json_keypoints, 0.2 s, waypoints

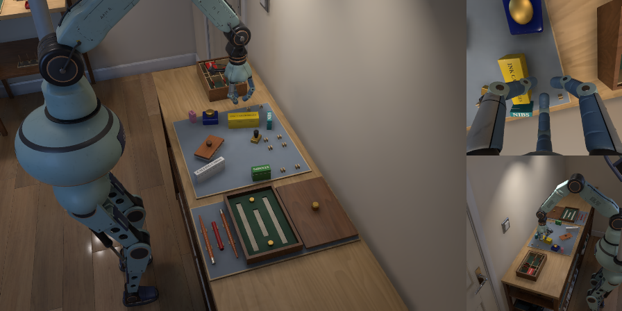R 528 45 87, 1 1 -100, 74 67 1, 24, tips 0 -21 146, 17 10 146, -17 10 146. Base. Camera 182 -1165 952, 19 72 -67, 96 -28 -3
{"arm": {"points": [527.4, 43.5, 207.0, 511.8, 29.8, 86.8, 544.6, 59.3, 87.2], "thumb": [0.0, -21.0, 146.2], "index": [16.9, 9.9, 145.9], "middle": [-17.0, 9.8, 145.9]}, "base": [0.0, 0.0, 0.000]}

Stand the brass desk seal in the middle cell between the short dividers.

{"arm": {"points": [538.5, -62.2, 207.0, 517.4, -73.3, 87.0, 559.7, -52.0, 87.0], "thumb": [0.0, -21.6, 146.4], "index": [18.9, 11.1, 146.9], "middle": [-19.0, 11.2, 146.9]}}
